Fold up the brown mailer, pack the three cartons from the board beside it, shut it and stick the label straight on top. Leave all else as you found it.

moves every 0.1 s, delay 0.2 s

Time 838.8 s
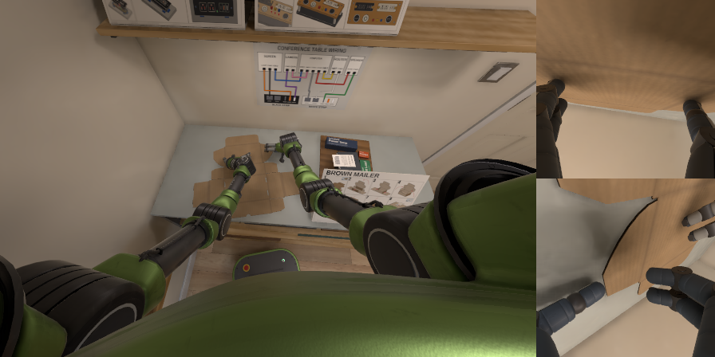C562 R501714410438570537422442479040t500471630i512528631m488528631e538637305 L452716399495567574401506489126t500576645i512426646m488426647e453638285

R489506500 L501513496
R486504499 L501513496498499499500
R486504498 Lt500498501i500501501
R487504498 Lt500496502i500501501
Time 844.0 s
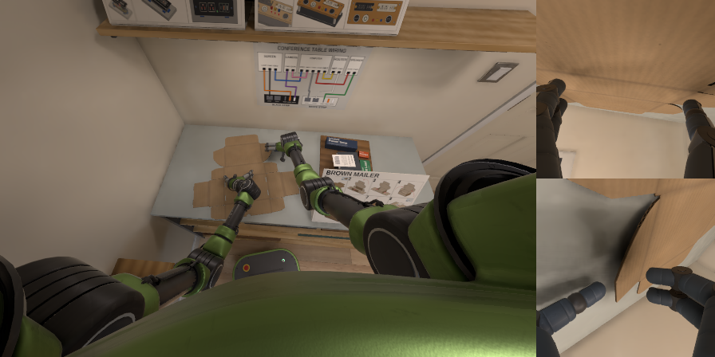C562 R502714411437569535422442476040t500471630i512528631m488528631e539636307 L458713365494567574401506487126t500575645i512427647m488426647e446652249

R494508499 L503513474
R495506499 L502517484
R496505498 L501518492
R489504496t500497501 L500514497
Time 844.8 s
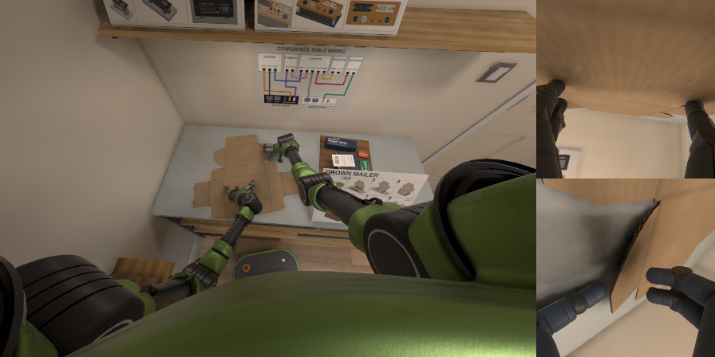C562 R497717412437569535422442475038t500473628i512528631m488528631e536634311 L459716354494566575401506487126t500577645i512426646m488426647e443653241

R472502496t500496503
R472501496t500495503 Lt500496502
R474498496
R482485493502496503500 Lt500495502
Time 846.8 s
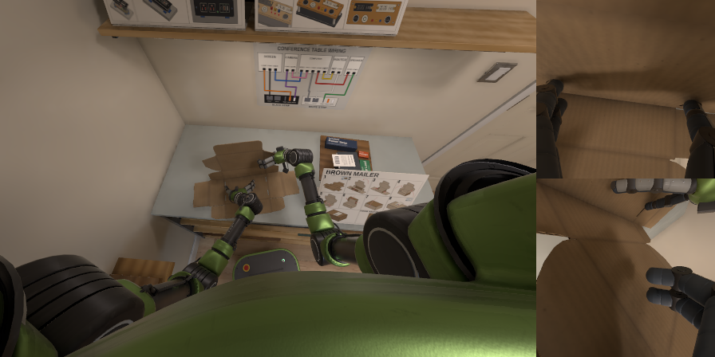C562 R489684368413548509466454418038t500473629i512528631m488528631e548653262 L459716354493565575401505487126t500576645i512425646m488426647e443653241

R508520454509491504500 Li500502501
R506516467506494503500t500502499
R503509486502497502500 Lt500492503
R498496512497502499500t500502499
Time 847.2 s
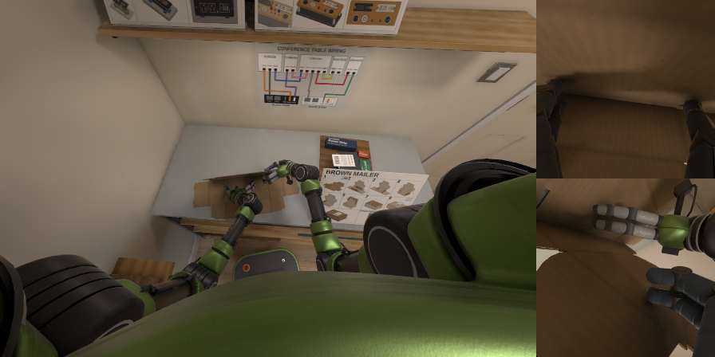C562 R492688352411546504477464410039t500472630i512528631m488528631e550653248 L459716354493565575401505487126t500576645i512425646m488426647e443653242

R494486535492506497500t500502499
R490482551489509497500 Li500503501
R488485559487511498500
R487492562487514500500 Li500503502
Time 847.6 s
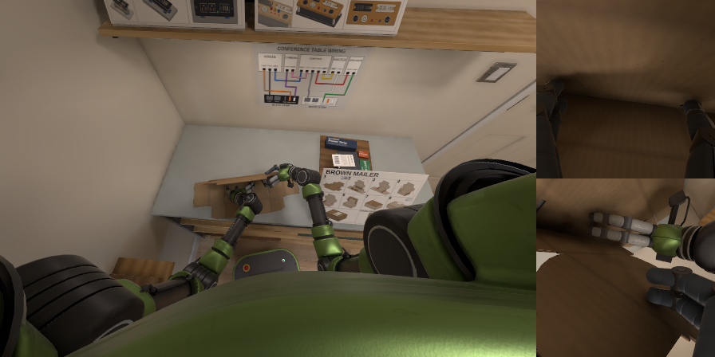C562 R492688354411546505476463411039t500472629i512528631m488528631e550653251 L459716354493565575401505487126t500576645i512425646m488426647e443653242

R487500563487516500500t500499500 Lt500491504i500503502
R492508561487517500500
R501515557488516498500
R517522547489512493500t500499500
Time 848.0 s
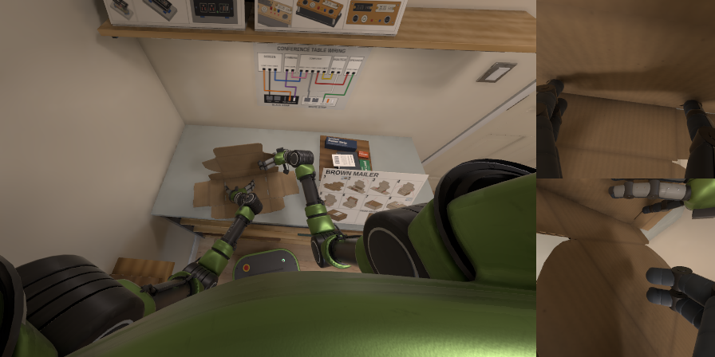C562 R489684373413548511463451421038t500473629i512528631m488528631e546652269 L459716354494565575401506487126t500576645i512425646m488426647e443653241

R532526538491507489500 Li500504501
R541531528491504485500t500499501 Li500504502
R542537521492504485500 Li500505502
R535544510492509485500 Lt500491503
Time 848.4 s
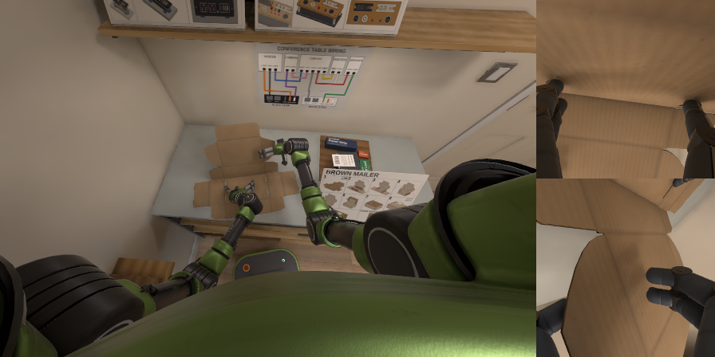C562 R492690390418555516450444434040t500471629i512528631m488528631e544648284 L459716354493565575401505487126t500575646i512425646m488426647e443653241

R526548501493513487500
R516537496495511490500
R508521497 Li500505502
hold
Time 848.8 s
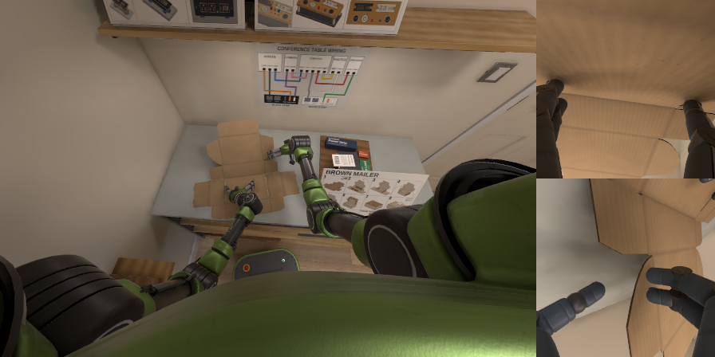C562 R506706394431570517434448446040t500471630i512528631m488528631e544646290 L459716354493565575401505487126t500576645i512425646m488426647e443653241

R500503499500501499500 Li500506502
hold
hold
hold
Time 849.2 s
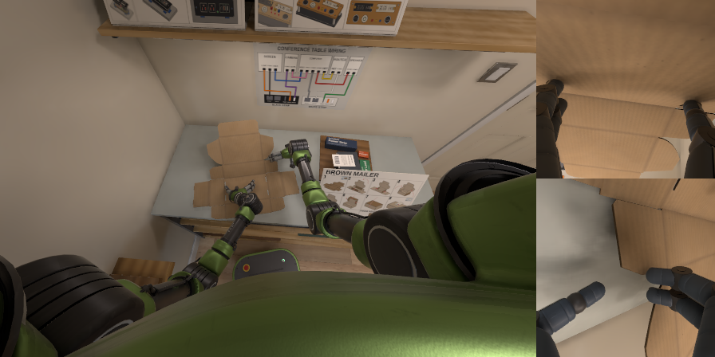C562 R507709393434572519430449449040t500471630i512528631m488528631e544646290 L459716354493565575401505487126t500576645i512425646m488426647e443653241

R489512490 Lt500490504i500507502
R479521479
R478513471
R484494468
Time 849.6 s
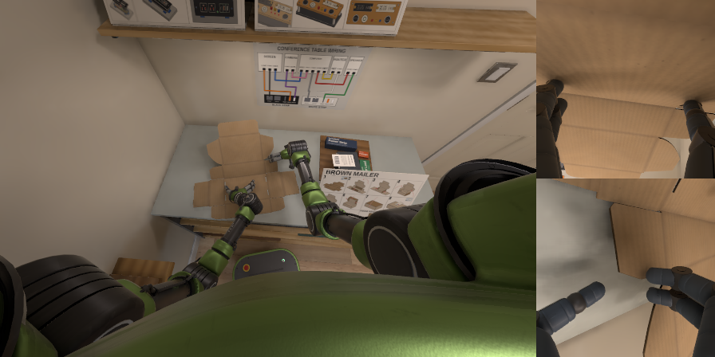C562 R505711392434572519430450449040t500471630i512528631m488528631e544647289 L459716354493565575401505487126t500576645i512425646m488426647e443653241

R489486461m500507505 Li500507503
R488482459m500511508 Lt500489504
R482483461m500515510 Li500507503
R476483468 Lt500488504
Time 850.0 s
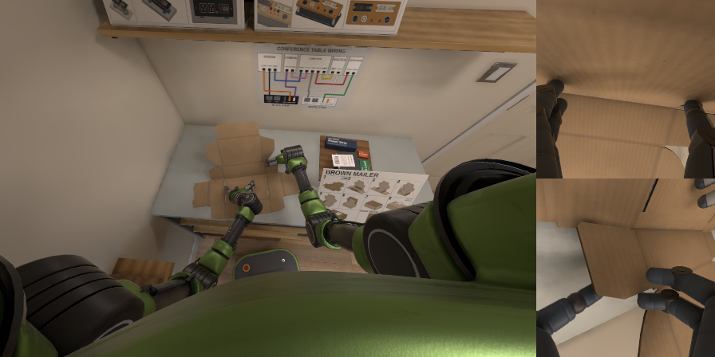C562 R500707382434572520430449449037t500471630i512528631m488521626e543650278 L459716354494565575401506487126t500576645i512426646m488426647e443653241

R469482478m500502500 Li500508503
R463488484m500497498
R459496492t500502499 Li500509504
R458503500t500503499
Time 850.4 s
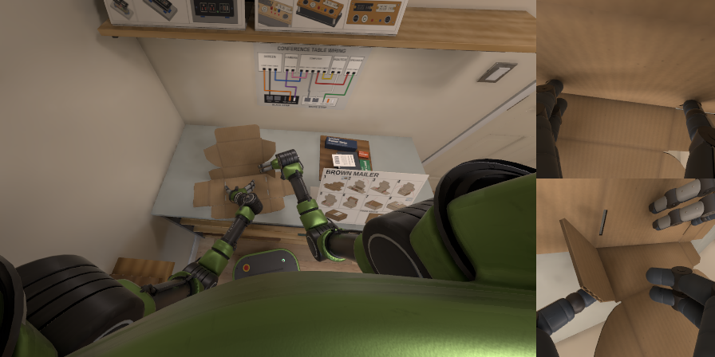C562 R492702373434573519430450449043t500469630i512528631m488531632e544652272 L459716354493565575401505487126t500575645i512425646m488426647e443653241

R459511508
R464517514t500503499
R476514512 Li500510503
R491507507
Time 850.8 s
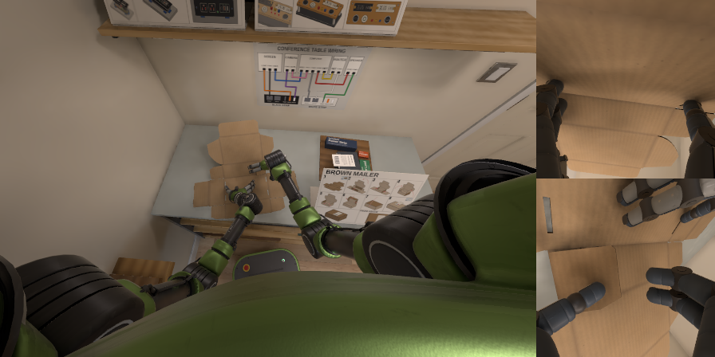C562 R477704374434573519430450449040t500472629i512528631m488528631e539650277 L459716354493565575401505487126t500575645i512425646m488426647e443653241

R511495496
R528485488t500499500
R543483486499502500500t500499501 Li500511504
R550486487498504501500t500498501 L500512497t500490502i500510502m500504500
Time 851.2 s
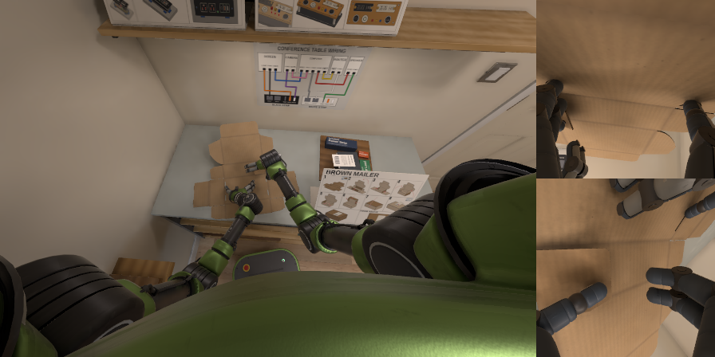C562 R478704374434572519430450449038t500473629i512528631m488528631e539650276 L459716354493565575401505487126t500575645i512425646m488426647e443653241

R546488485494512501500 L500503497t500488504i500510504m500507503
R538489479491521502500 L498492500497500499500t500478506i500517505m500515504
R528489473488528502500 L493479509494500500500t500469506i500525506m500521504
R522490468488531503500 L486468522492500501500
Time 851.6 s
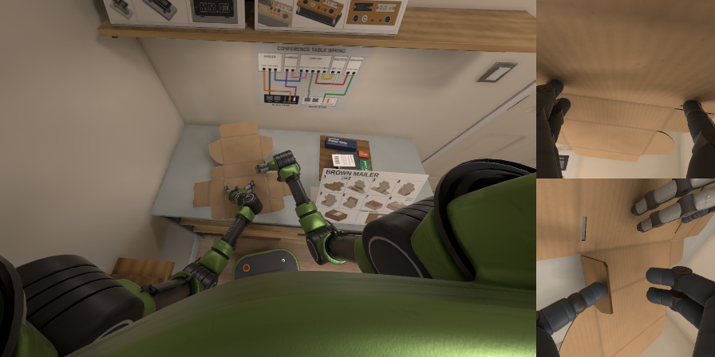C562 R493699368435573523426446460040t500471629i512528631m488528631e545652267 L459716353493567574401505486122t500570647i512428647m488433649e443653240

R515493465489532504500 L481462533490500502500t500484500i500514501m500512501
R509498462490532505500 L480465539487500502500t500493498i500507499m500506499
R502503460491532506500 L482473547485500501500t500515495i500490495m500490495
R497507458492532507500 L486482550485500500500t500509496i500495496m500495496
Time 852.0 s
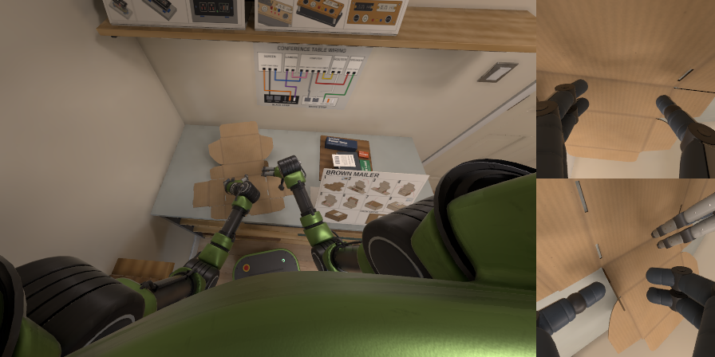C562 R499697357443574536420440496040t500471629i512528631m488528631e549653256 L454705362493574566401502486073t500542650i512452651m488452651e445652247

R495509457493532507500 L491491537489500500500t500508497i500500497m500500497
R494509457494533508500 L495496520i500506499m500506499
R493509456494533508500 Lt500497499i500503499m500503499
R493509456494533508500 Li500503500m500503500
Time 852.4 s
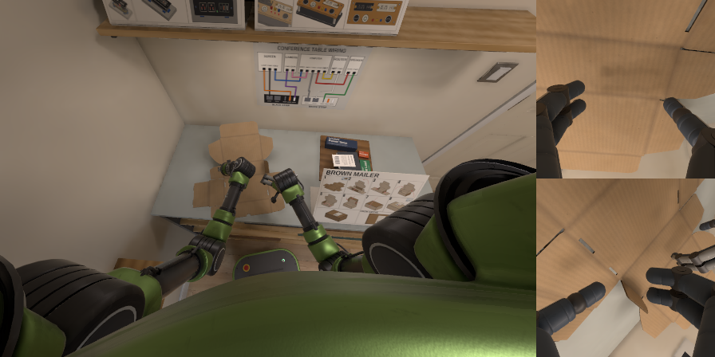C562 R498699343453573550430435530040t500471629i512528631m488528631e554652245 L451701374492583555401500486086t500553646i512449647m488449647e448648262

R491511456494532507500 Lt500494500i500505500m500505500
R489513459494532507500 Lt500486500i500512500m500512500
R483519462494532507500 Lt500500501i500500499m500499500
R476524465495530507500 Lt500504500i500497500m500496500
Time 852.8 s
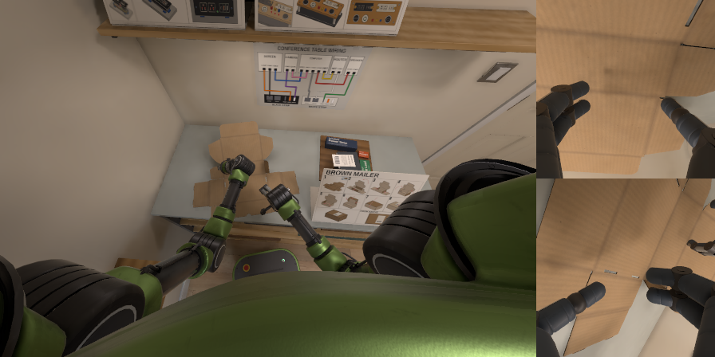C562 R496702332466573559449433554040t500471629i512528631m488528631e559652242 L450701375492583555401500486077t500548646i512453647m488454647e449648264

R470527469496527507500 Li500494500
R469527473497523506500
R477520482498516504500
R487511490
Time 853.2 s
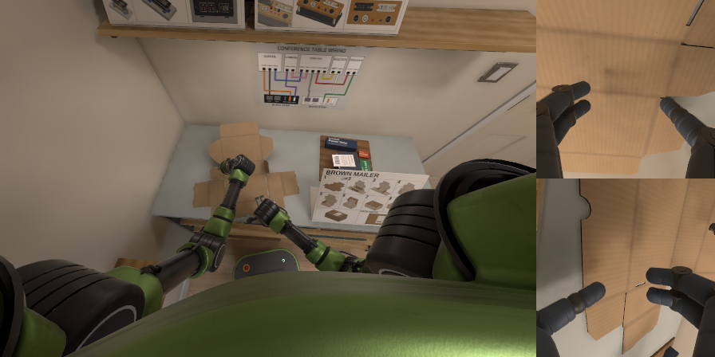C562 R488710321481574565476433570040t500471629i512528631m488528631e563651244 L450701375492583555401500486079t500549646i512453647m488452647e449648264

hold
hold
hold
hold
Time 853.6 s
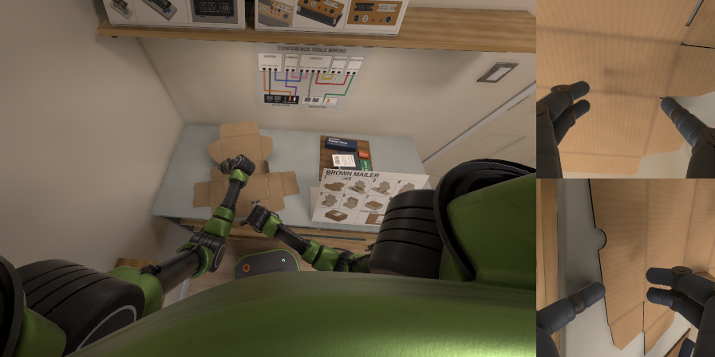C562 R484714317487574566485433573040t500471629i512528631m488528631e561652247 L450701375492583555401500486080t500549646i512452647m488452647e449648264

hold
hold
R500499499
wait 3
R501504499 L500504505
R503507500 L499509512
R503507500 L497513517
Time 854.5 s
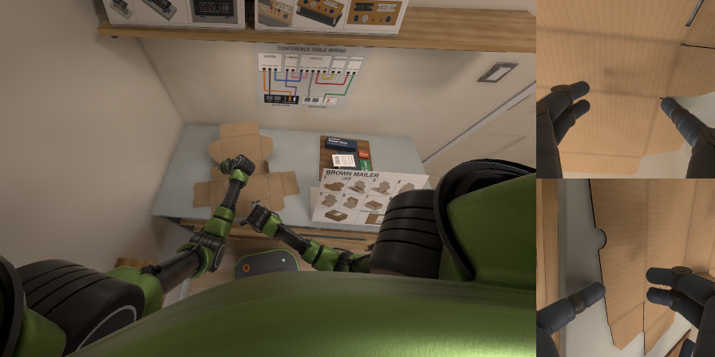C562 R484714317486574565485433573040t500471629i512528631m488528631e561652247 L450701375492583555401500486080t500549646i512452647m488452647e449648264

L497513518
L497512515
L498510512
L499509508
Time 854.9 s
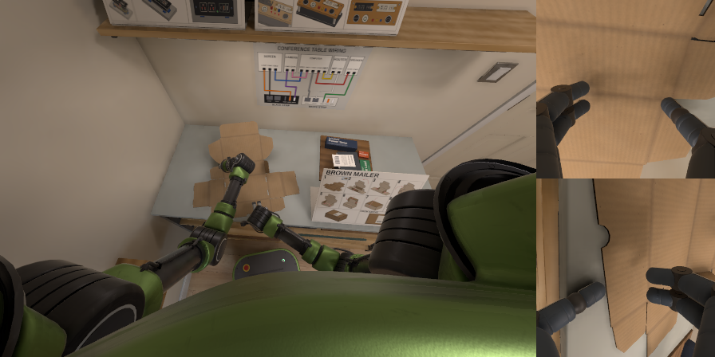C562 R485716318486574565485433573040t500471629i512528631m488528631e561652247 L450705380492583555401500486080t500549646i512452647m488452647e449646269

R500500500 L499507506
R499500506
R498500514
R497500520 L500500501
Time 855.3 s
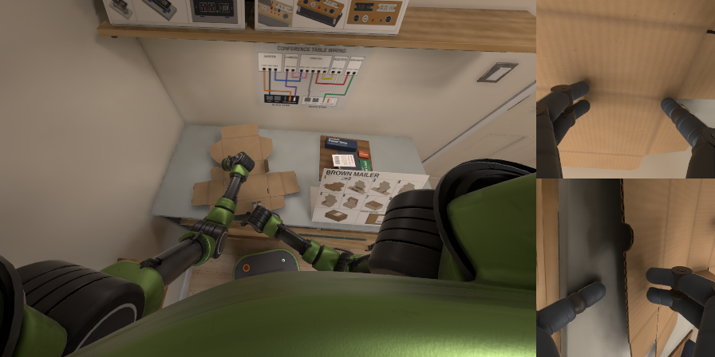C562 R485716318486575565485433573040t500471629i512528631m488528631e561652247 L449709384492583555401500486080t500549646i512452647m488452647e450644273

R497499521 L500499499
R497499515t500499501 L501495490
L503491479498500500500
Rt500498501 L506492471493499500500
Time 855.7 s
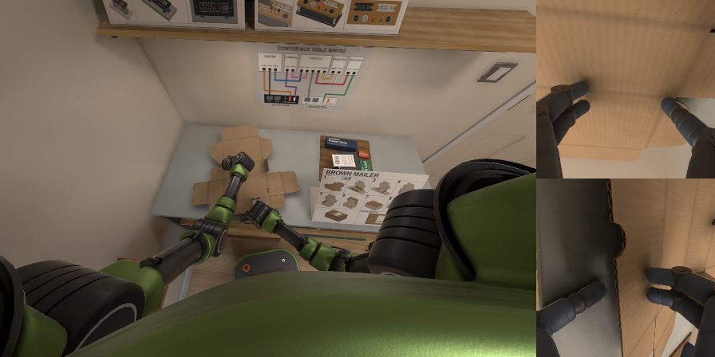C562 R484716324486575565485433573040t500471629i512528631m488528631e557653249 L449709384492583555401500486080t500549646i512452647m488452647e450645273

L507497468486499499500
R500500500 L508502469481499499500
Rt500499500 L508505471478500498500
L508507472477500498500
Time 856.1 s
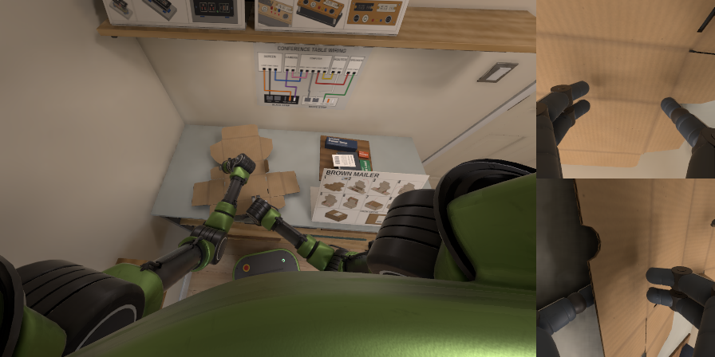C562 R484716325486575565485433573040t500471630i512528631m488528631e556653249 L451707375492588547401499486080t500549646i512452647m488452647e450646269

Rt500499500 L508508472477499498500
L508508472477499499500
L507508472477499499500
L507510475480500499500
